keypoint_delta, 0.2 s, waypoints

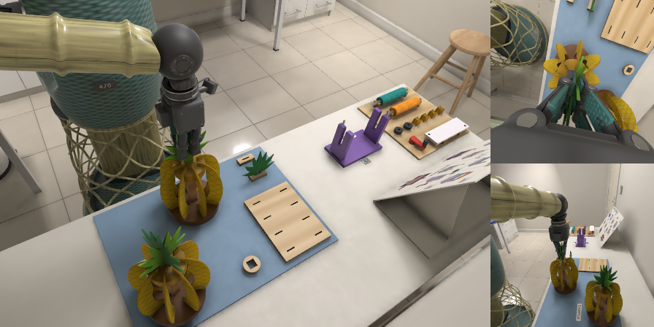R -97 542 494, 0 100 0, 52 0 -85, 3. Camera 760, 4 76 64, 100 -5 0

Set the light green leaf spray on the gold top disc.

R500506500502500496497500503
